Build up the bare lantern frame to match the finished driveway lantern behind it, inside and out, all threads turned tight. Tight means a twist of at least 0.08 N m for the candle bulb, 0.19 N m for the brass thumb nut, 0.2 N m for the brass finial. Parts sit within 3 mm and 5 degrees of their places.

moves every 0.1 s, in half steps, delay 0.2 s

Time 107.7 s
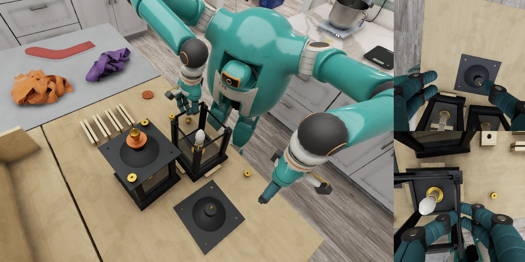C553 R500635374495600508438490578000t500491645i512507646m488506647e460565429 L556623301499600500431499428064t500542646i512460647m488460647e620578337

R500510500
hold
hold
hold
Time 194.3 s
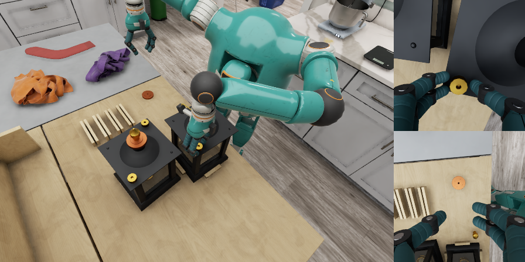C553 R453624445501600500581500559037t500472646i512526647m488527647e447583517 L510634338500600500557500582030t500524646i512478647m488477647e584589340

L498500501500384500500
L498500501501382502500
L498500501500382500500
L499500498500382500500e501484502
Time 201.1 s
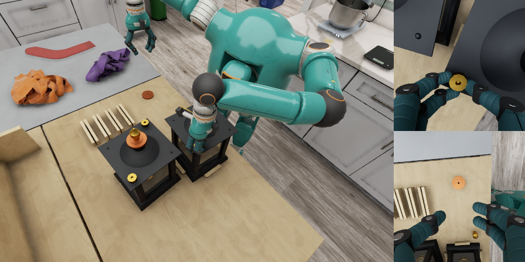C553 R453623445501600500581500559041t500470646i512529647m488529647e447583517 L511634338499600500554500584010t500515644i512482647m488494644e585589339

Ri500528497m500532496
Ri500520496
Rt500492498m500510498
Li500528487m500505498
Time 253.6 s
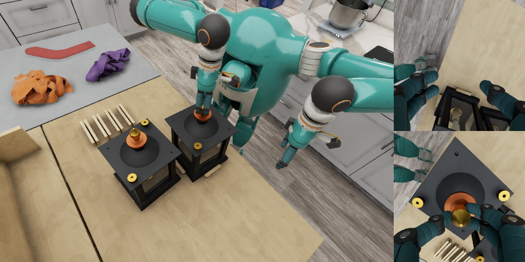C553 R513616364500600500475500403018t500482644i512517645m488517646e466573419 L570623326499600500447500415059t500538645i512462647m488463647e642577343

R501498497500612500500
R499498498500614500500
R499498498500616500500e509472512
R499498498500614500500
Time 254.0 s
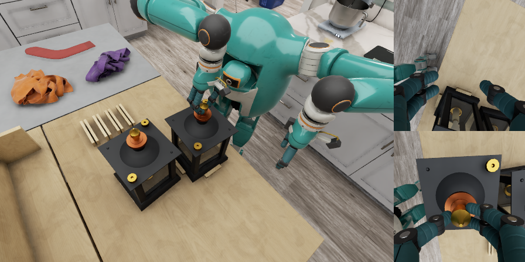C553 R513616363500600500414500449017t500482644i512517645m488517646e467569420 L570623326499600500447500415059t500538645i512462647m488463647e642577343

R499498498500612500500
R499498498500614500500
R497498499500614500500e511474511
R498498501500614500500
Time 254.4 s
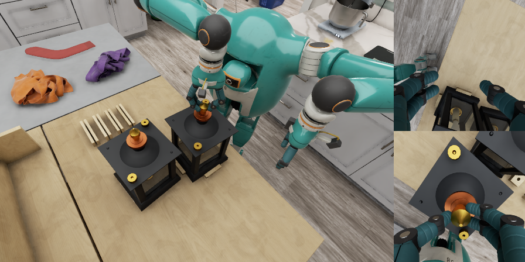C553 R513616363500600500405500531017t500482644i512517646m488517646e469564422 L570623326499600500447500415059t500538645i512462647m488463647e642577343

R498496501500614500500
R498496501500614500500t500523489i500484494m500481493e515472511
R498496501500612500500t500518492i500488496m500486495
R498496501500614500500
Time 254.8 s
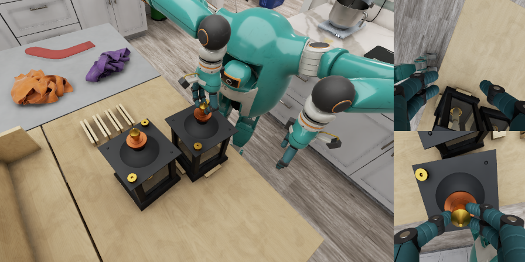C553 R513616363500600500461500592017t500482645i512517646m488517646e471559424 L570623326499600500447500415059t500538645i512462647m488463647e642577343

R498496501500616500500t500520491i500486495m500483494e519472512
R498496501500616500500t500523489i500483493m500481492
R499498503500610500500t500525488i500482493m500478491
R502498499497594499500m500476490
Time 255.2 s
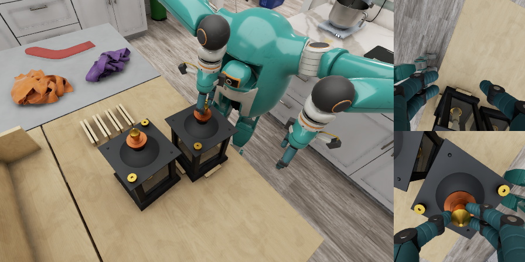C553 R513616363500600501543499590018t500482645i512517646m488518647e475553426 L570623326499600500447500415059t500538645i512462647m488463647e642577343

R505498496498570501500i500487494m500474489e521478509
R506498493500540500500i500490495m500472488
hold
hold
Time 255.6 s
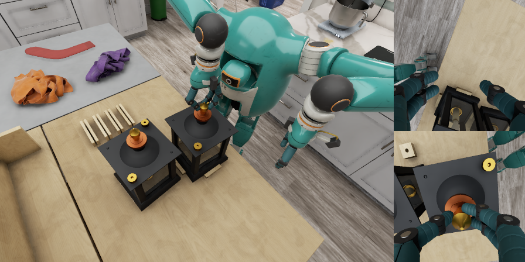C553 R512616364500600500590500544015t500484644i512511645m488521647e478548429 L570623326499600500447500415059t500538645i512462647m488463647e642576343

Ri500492496
R505496492497502499500
R505496492497514499500
R505496492498526501500
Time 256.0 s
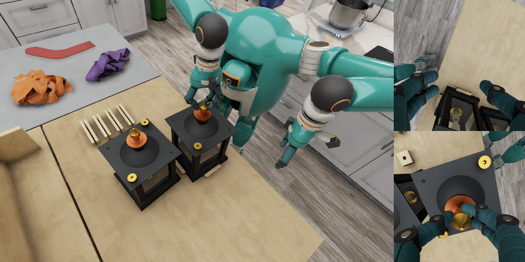C553 R512616364500600501593500538014t500484644i512510644m488521647e479547429 L570623326499600500447500415059t500538645i512462647m488463647e642576343

R505496490498532501500t500524488m500470487
R505496490497532499500
R504496488497520499500
R504496488
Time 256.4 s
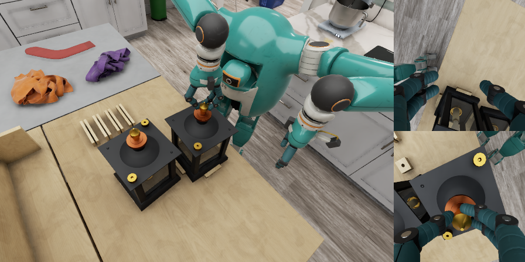C553 R512616365500600501597500523013t500484644i512509644m488521647e480546429 L570623326499600500447500415059t500538645i512462647m488463647e642576343

R504496488498504501500i500495497m500469486
hold
hold
Rt500518492i500496499m500476491
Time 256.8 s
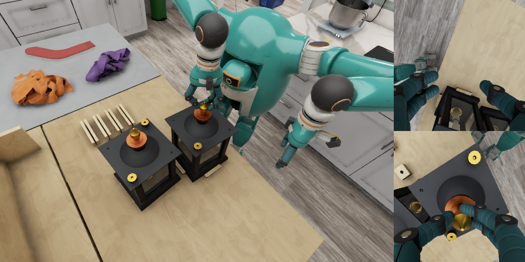C553 R512616365500600501599500515013t500485644i512508644m488521647e480546430 L570623326499600500447500415059t500538645i512462647m488463647e642576343

R504494488t500506498i500499500m500491498
Rt500499500i500501500m500501500
R504490488t500498500i500502500m500502500
R504470488t500497499i500504499m500503499
R503448490t500496499i500505499m500503499
R495442498t500487500i500517499m500510499
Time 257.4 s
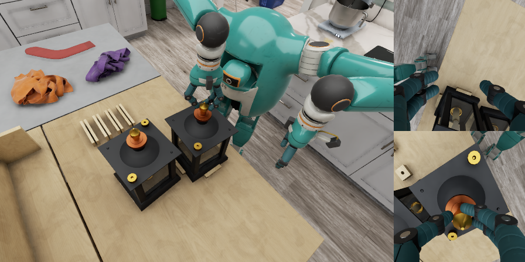C553 R512615364500600501599500514018t500482644i512511645m488524648e481545430 L570623326499600500447500415059t500538645i512462647m488463647e642576343

R485452510t500479501i500526501m500517499
R473468523t500478502i500527502m500517500
R463486533t500485501m500511500
R453498539
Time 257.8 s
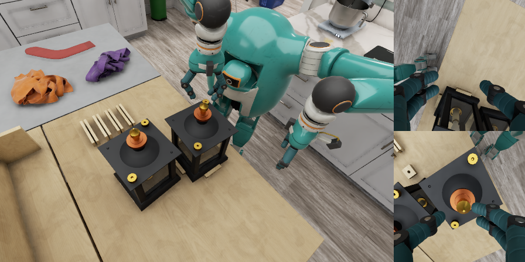C553 R510603365500600500599500514048t500467645i512530646m488535647e481543432 L570623326499600500447500415059t500538645i512462647m488463647e642576343

R442504546
R425512561
R411520575e435508583
R408522580502500499500e439512587
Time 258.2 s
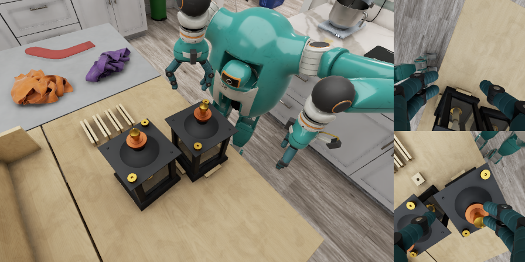C553 R499603374500600500599500514069t500456645i512542646m488543647e473542442 L570623326499600500447500415059t500538645i512462647m488463647e642576343

R415522573
R435514555
R456514536
R477508519
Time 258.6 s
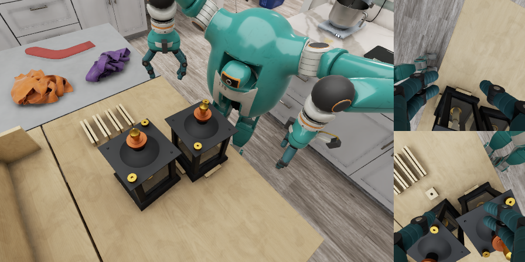C553 R481608390501600500599499514069t500456645i512542646m488543647e460545460 L570623326499600500447499415059t500538645i512462647m488463647e642577343

R488504509
hold
hold
hold
